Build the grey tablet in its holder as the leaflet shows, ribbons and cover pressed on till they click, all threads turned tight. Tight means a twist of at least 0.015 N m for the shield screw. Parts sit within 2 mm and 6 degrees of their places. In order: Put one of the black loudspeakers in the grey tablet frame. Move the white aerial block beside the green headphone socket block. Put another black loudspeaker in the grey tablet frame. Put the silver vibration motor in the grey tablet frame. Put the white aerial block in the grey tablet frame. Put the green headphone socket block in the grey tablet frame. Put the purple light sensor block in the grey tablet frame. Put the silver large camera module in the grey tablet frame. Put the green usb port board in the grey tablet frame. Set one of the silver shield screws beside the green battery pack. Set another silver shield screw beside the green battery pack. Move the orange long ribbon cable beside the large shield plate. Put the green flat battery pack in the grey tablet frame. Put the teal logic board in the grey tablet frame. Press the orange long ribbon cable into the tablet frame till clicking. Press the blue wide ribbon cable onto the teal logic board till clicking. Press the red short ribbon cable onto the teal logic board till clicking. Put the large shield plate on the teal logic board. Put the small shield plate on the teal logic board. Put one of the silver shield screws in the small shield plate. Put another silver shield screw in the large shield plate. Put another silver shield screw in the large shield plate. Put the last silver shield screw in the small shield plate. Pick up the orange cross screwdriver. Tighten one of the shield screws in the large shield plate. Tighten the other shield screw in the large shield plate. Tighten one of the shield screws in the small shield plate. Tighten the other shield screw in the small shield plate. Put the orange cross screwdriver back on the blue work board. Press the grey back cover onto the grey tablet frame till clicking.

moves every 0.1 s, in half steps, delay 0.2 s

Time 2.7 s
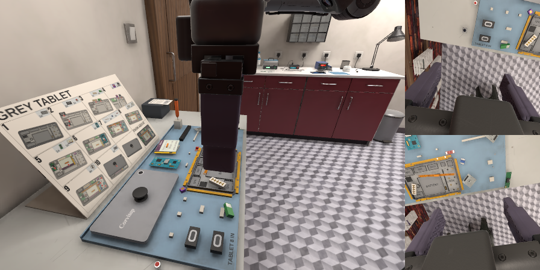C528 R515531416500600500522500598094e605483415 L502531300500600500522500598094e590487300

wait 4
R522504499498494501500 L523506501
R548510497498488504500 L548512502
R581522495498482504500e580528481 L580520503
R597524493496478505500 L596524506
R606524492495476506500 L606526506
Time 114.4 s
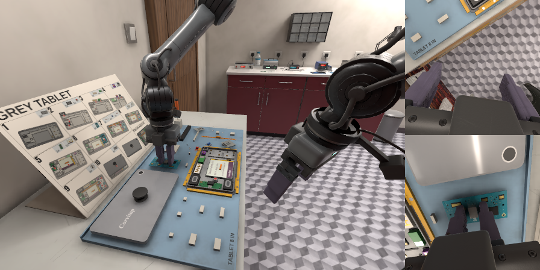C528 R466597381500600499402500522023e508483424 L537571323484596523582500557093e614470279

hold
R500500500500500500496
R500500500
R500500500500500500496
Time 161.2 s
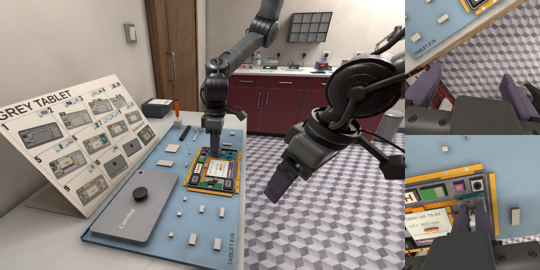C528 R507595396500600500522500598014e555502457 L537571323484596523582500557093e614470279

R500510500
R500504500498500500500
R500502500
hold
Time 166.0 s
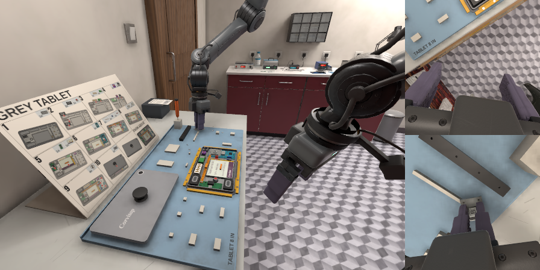C528 R493597444498600492447506584012e548487485 L537571323484596523582500557093e614470279

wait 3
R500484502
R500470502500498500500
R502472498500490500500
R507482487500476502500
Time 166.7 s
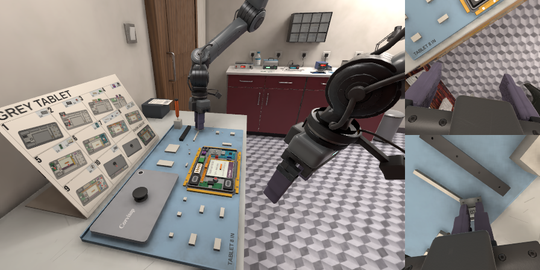C528 R493596444498600492447506584011e549487486 L537571323484596523582500557093e614470279

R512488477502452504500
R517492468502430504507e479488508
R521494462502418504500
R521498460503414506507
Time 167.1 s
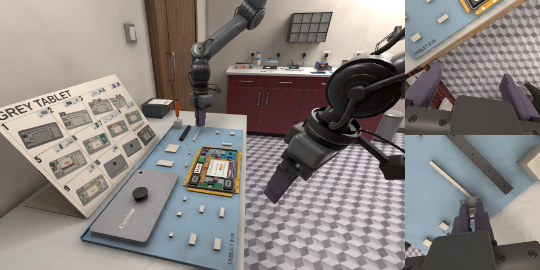C528 R494591441498600492431504572012e548485488 L537571323484596523582500557093e614470279

R523500460503414506500
R523500460503414506500
R521500460503414506500
R521500460502414504500
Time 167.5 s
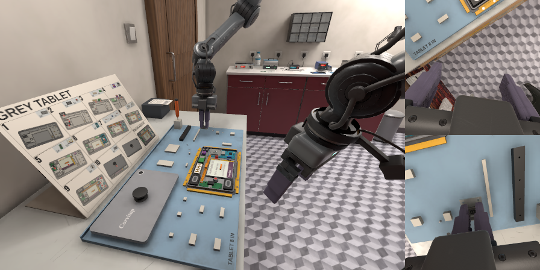C528 R499590433499600493401500516011e543483488 L537571323484596523582500557093e614470279

R521500460504414504500
R521500460504414504500
R523500460502414504500
R523500462502414504500e462492483
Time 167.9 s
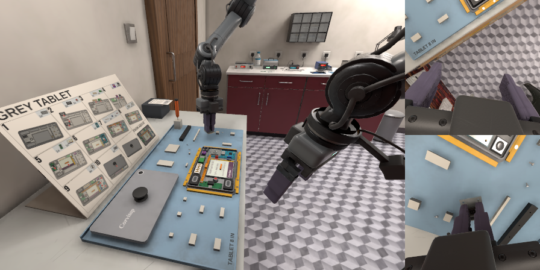C528 R503590424499600495413497451011e537483486 L537571323484596523582500557093e614470279

R523500462502414504500
R521498460502414502500
R523498460502412502500
R521500460502412502500
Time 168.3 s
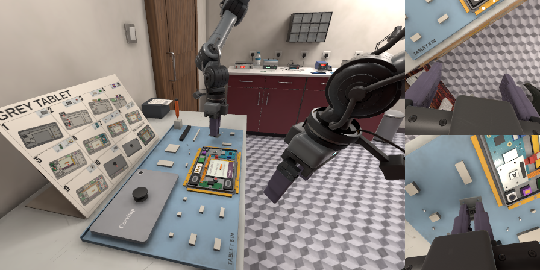C528 R508590415499600496461496408011e529482482 L537571323484596523582500557093e614470279

R521500460502414502500
R521500460502414500500
R523502460502414500500
R523506460500414500500
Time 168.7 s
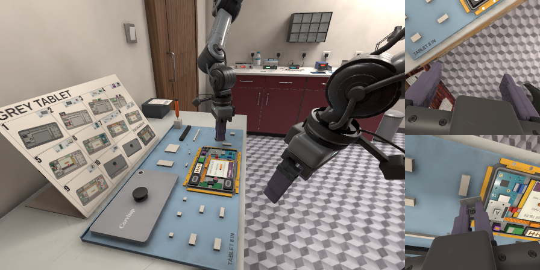C528 R513590406499600498527498404011e520481474 L537571323484596523582500557093e614470279

R523512462500414500500
R521516462502416502500
R515516469502432502500
R512512479500452500500
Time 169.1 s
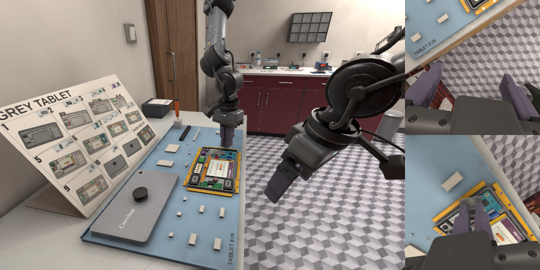C528 R518592398501600498581499441011e512480463 L537571323484596523582500557093e614470279

R505506490500474500500
R502502498
hold
hold
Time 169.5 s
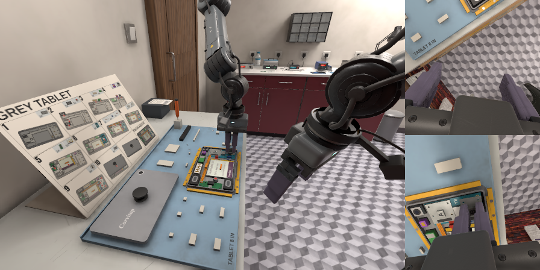C528 R521594393500600499597500476011e508480454 L537571323484596523582500557093e614470279

R500506500500500498500
R500512500500498498500
R500514500
R502512500
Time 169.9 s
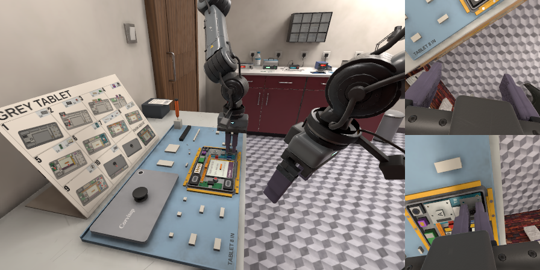C528 R521595393500600499597499476011e508480454 L537571323484596523582500557093e614470279

hold
hold
R500500500500500500510
R500500500500500500505
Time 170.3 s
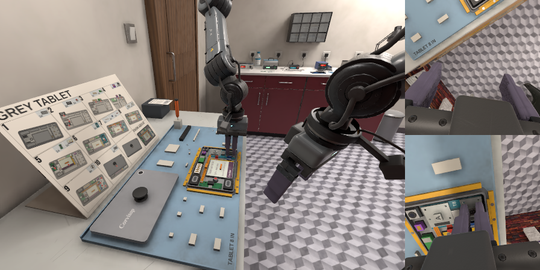C528 R521597393501600499597499477011e508481453 L537571323484596523582500557093e614470279

hold
hold
hold
hold
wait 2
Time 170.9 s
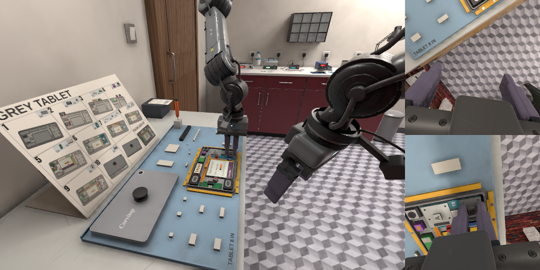C528 R521597393501600499597499477016e508481453 L537571323484596523582500557093e614470279

R500484500
R498472500500502500497
R494476503500514500500
R490486503500532500500
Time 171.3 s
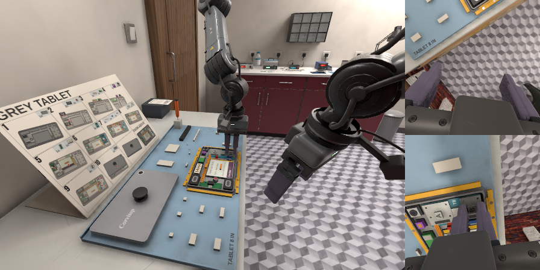C528 R521595393501600499597499477016e508480454 L537571323484596523582500557093e614470279

R484494505500556500500
R478498506500576500500
R475498508500586500500
R473498508500588500500
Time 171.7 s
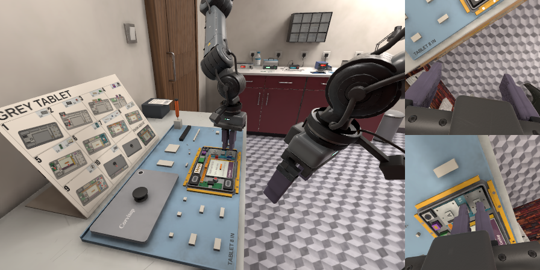C528 R518592394501600499585499447013e510480458 L537571323484596523582500557093e614470279

R473500508502588500500
R472500506502588502500
R474500506500588502500
R475500508500588500500
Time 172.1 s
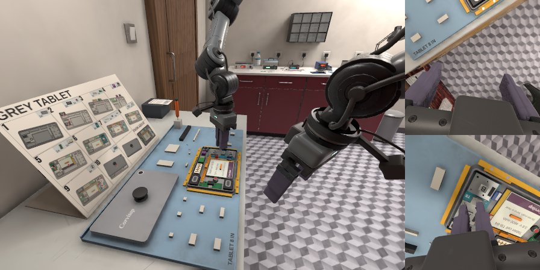C528 R512592395500600500533500406013e517485462 L537571323484596523582500557093e614470279

R473500508500588500500
R472500506500588502500
R473502508500588502500
R474500506498588502500
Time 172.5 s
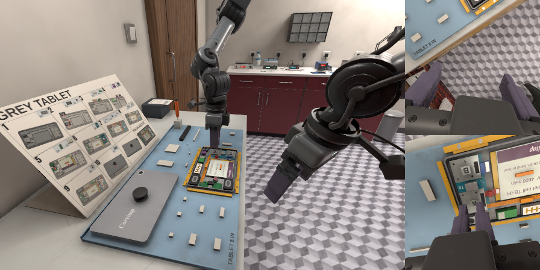C528 R506592397500600500467500406013e525489464 L537571323484596523582500557093e614470279

R472500506498588502500
R473500508500588502500
R472500506500588500500
R474500506498588500500
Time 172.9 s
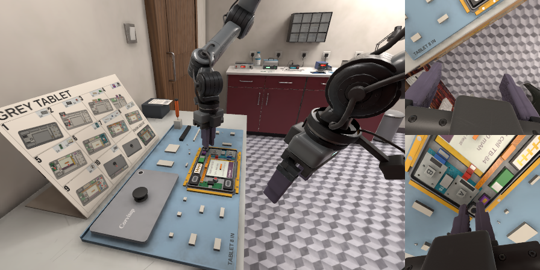C528 R500592399498600500415499448013e533493464 L537571323484596523582500557093e614470279

R474500506498588502500
R475500508500586502500
R473500508500588502500e526514482
R472500506498588502500
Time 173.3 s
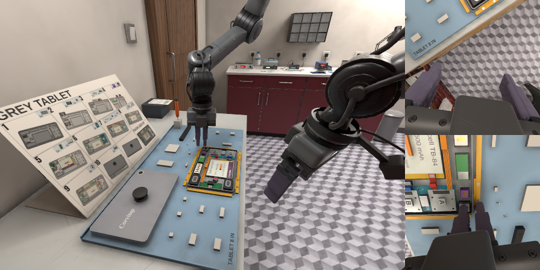C528 R494592400498600500401498513013e541497460 L537571323484596523582500557093e614470279

R472500506498588502500
R474500506498588502500
R474498506498588502500
R473498508498586502500
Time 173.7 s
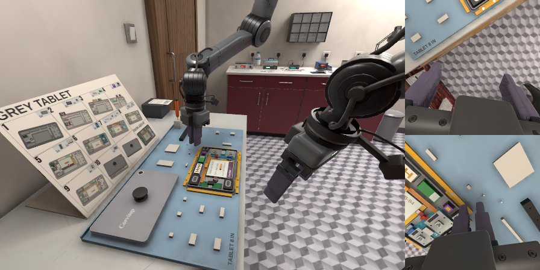C528 R488592402498600501431498572013e547501455 L537571323484596523582500557093e614470279

R472498506498586502500
R474498506498584502500
R480500506498568502500
R484500505498548502500
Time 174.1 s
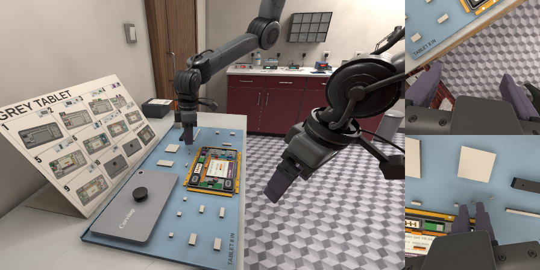C528 R482592403497600501491499600013e553503448 L537571323484596523582500557093e614470279

R492498503500526500500
hold
hold
R498500500
